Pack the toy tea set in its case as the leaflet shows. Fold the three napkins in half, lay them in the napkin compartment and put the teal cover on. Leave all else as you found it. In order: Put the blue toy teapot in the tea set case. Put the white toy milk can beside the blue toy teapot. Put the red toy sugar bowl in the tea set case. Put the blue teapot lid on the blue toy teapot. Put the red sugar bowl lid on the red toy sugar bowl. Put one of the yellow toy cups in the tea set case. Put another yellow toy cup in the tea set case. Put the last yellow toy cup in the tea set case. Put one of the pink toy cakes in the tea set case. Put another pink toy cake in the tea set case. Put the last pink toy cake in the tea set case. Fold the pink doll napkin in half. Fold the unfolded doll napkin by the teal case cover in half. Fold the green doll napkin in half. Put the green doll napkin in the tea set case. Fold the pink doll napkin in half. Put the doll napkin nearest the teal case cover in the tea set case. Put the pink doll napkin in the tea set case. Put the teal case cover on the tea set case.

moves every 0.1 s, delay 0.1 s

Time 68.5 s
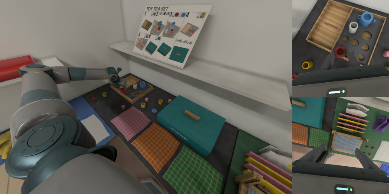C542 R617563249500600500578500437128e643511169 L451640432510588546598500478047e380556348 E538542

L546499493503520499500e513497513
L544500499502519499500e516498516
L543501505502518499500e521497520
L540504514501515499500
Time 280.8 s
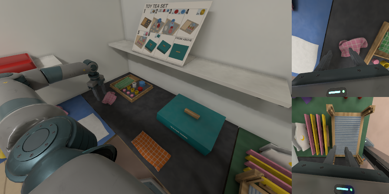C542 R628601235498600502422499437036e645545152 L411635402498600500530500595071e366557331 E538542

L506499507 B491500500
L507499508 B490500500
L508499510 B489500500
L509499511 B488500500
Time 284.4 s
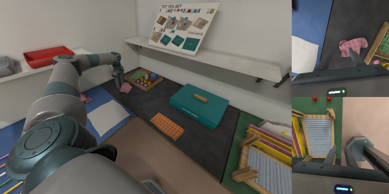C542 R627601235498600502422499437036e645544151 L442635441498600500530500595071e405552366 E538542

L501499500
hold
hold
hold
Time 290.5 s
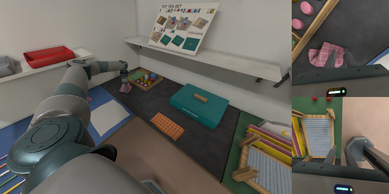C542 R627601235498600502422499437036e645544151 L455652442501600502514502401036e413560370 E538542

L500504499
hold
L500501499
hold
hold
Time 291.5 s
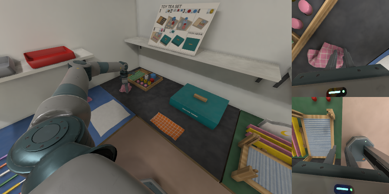C542 R627601235498600502422499437036e645544151 L455653442501600502514502401026e414561370 E538542

L499501503500500500496
L499501503
L499501503501500500496
hold
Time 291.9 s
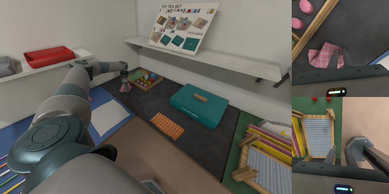C542 R627601235498600502422499437036e645544151 L455653443501600501514501401020e415561371 E538542

L499501502501500500495
L499501503
L499501503501500500497
L499501503
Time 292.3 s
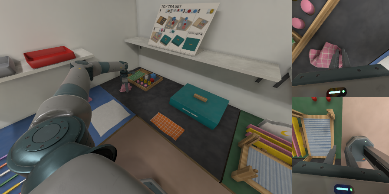C542 R627601235498600502422499437036e645544151 L455653444501600502515502401012e416561371 E538542

L499501503501500500497
L498501503
L499501501500500500495
L499501502
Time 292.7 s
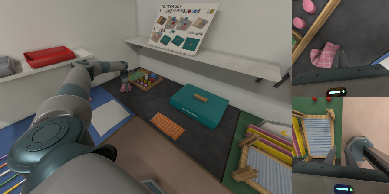C542 R627601235498600502422499437036e645544151 L455653445501600502515502401002e416561371 E538542

L499501502
hold
L499501501
hold
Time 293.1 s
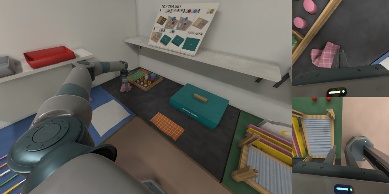C542 R627601235498600502422499437036e645544151 L455653446501600502515502401002e417562371 E538542

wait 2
L499500500
L499499500
L499498500
L499496499
L500493499
L500490499
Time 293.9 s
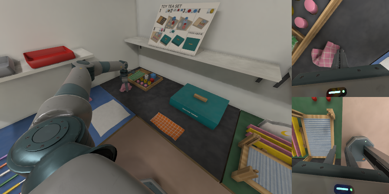C542 R627601235498600502422499437036e645544151 L454653446501600502515502401002e417561371 E538542

L500488499
L500488499
L500489499
L499492499
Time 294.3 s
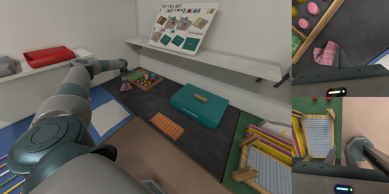C542 R627601235498600502422499437036e645544151 L455649446501600502514502401002e416560371 E538542

L499494499
hold
L500498499
hold
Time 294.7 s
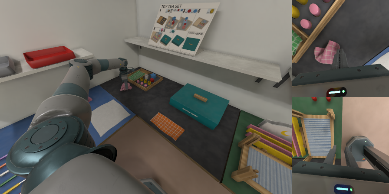C542 R627601235498600502422499437036e645544151 L455648446501600502515502401002e416559371 E538542

hold
R495499506501500501500 L501493497
R489497513503501502503 L502487495500500499500
R482496523505501503500 L504478492500501499500
R477495530506501504500 L505473490499501499500e493487497
R473494535507501505500 L507468489499502499500e494485498
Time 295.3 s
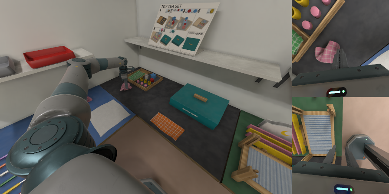C542 R624601239496600504422500438039e646543154 L455644445502600503514502401002e413558370 E538542

R472494537507502505504 L506467489
R472494536508502505500 L507468489499502499500
R473494536508502505500 L507467488
R473494536508502506500e506493527 L508466487499503499500
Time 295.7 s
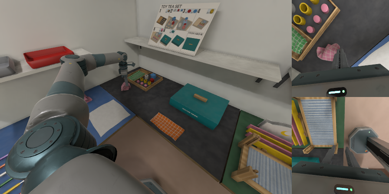C542 R615599253491599513420500439043e649540164 L457633441503600502512502401002e410553368 E538542

R473494536507501506503e505490531 L510465486499504499500
R472494536508501506500 L512464485499505499500
R472494537508501505500 L513464485499506499500
R473494536508502505500 L513463484499507499500
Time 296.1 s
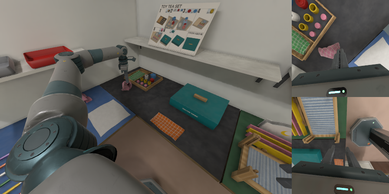C542 R605597266485596521419500441046e652537175 L461621436504600501508501400002e407549367 E538542

R473493536507502506504 L513463484499507498500
R473493536507502506500 L513463484500507498500
R472494536508501506500e501497532 L513464484500506498500
R472497535508501506500 L514465483500507499500
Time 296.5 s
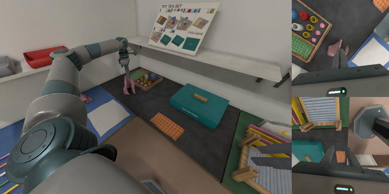C542 R596595280479593530418500443050e653536187 L466608431506600500499500400002e406545366 E538542

R471500534509501506500 L516466482499508499500e506487502
R471503534509501506500 L519467481499510499500e507487502
R471504534509500506503 L520469480499511499500e509487503
R471504534509500506500 L521470479499512499500
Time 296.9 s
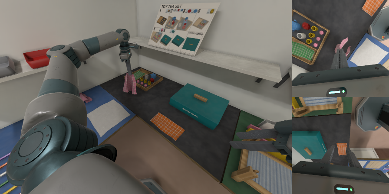C542 R585595293473588539417500444050e653536198 L471596425508600499490500401002e406542366 E538542

R471503534509500506500 L521470479500512499500
R471503533510500506500 L522469479500512499500
R471503533510500507500e497514529 L521470479500512499500
R471504533509500507500 L521470479499511499500
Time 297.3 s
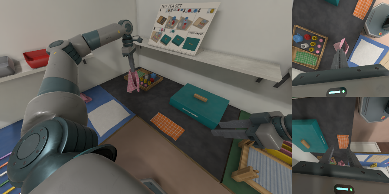C542 R575596306467581548417500444053e653540210 L479585418509600498475500403002e409537366 E538542

R471503533509500506504 L522471478499512499500
R470504533509500506500 L522475478499512499500
R471504534509500506500 L522480478499512499500
R471503534509500506500e491526533 L523484477499513499500
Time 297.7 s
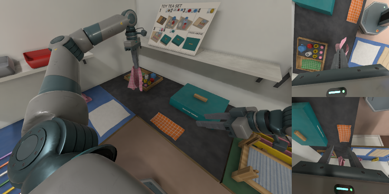C542 R564598319461573556418500443057e651545222 L486575411509599496461500408002e413533367 E538542

R471503534510500506500e490526532 L524487476499513499500
R471503533510501506500 L524488476499513499500e515492504
R471504533509501506503 L524489476499513499500e514492503
R471503534509501506500 L524488476499513498500
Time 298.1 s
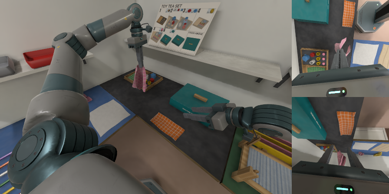C542 R554599332456563564418500443057e648554234 L495570403510599494447500415002e417531368 E538542

R472503532509500506500 L524489477499513498500
R476503527508500505500 L520491480499511499500
R482502520506500504500 L515493484499508499500
R490501511504500503500 L509495490500505499500
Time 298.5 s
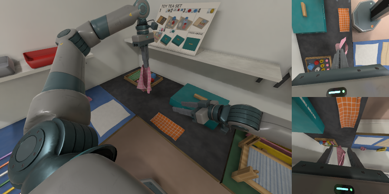C542 R544601344452554570418500443060e642566244 L503567395510599491434500425002e422528369 E538542

hold
L501498497500501500500
R500499499
R500499499
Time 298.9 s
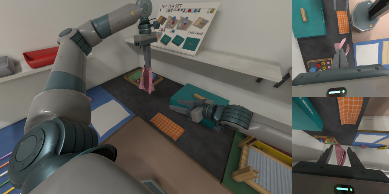C542 R541601347451550571418500443060e641571246 L505566393511599490431500427002e423528370 E538542

hold
hold
R501499497
hold
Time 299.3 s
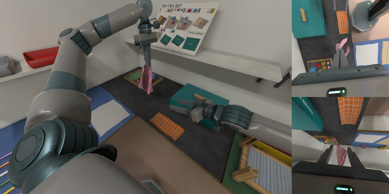C542 R541601348451550571418500443060e640571246 L505566393510599490431500428002e423528370 E538542

hold
R501499498
hold
hold
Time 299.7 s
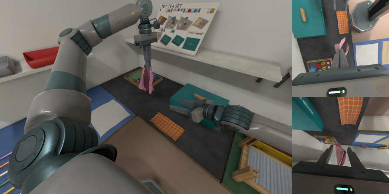C542 R542601347451550571418500443060e641571245 L505566393510599490431500428002e423528370 E538542

hold
hold
hold
hold
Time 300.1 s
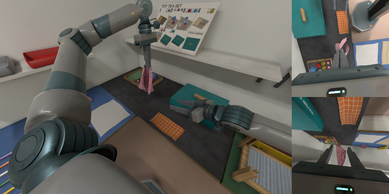C542 R542601347451550571418500443060e641571245 L505566393510599490431500428002e423528370 E538542

hold
hold
hold
hold
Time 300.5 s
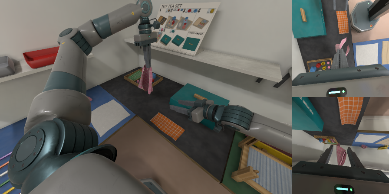C542 R542601347451550571418500443060e641571245 L505566393510599490431500428002e423528370 E538542

hold
hold
hold
hold
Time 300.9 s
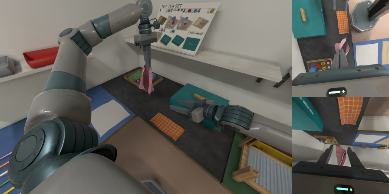C542 R542601347451550571418500443060e641571245 L505566393510599490431500428002e423528370 E538542

hold
hold
hold
hold
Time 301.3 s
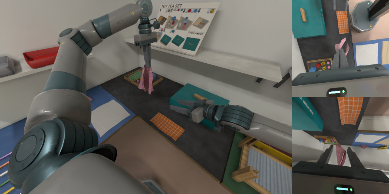C542 R542601347451550571418500443060e641571245 L505566393510599490431500428002e423528370 E538542

hold
hold
hold
hold
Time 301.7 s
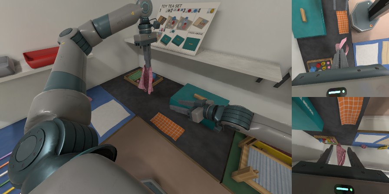C542 R542601347451550571418500443060e641571245 L505566393510599490431500428002e423528370 E538542

hold
hold
hold
hold
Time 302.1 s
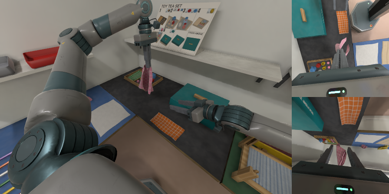C542 R542601347451550571418500443060e641571245 L505566393510599490431500428002e423528370 E538542

hold
hold
hold
hold
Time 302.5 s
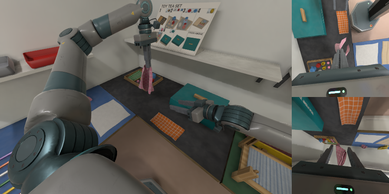C542 R542601347451550571418500443060e641571245 L505566393510599490431500428002e423528370 E538542

hold
hold
hold
hold
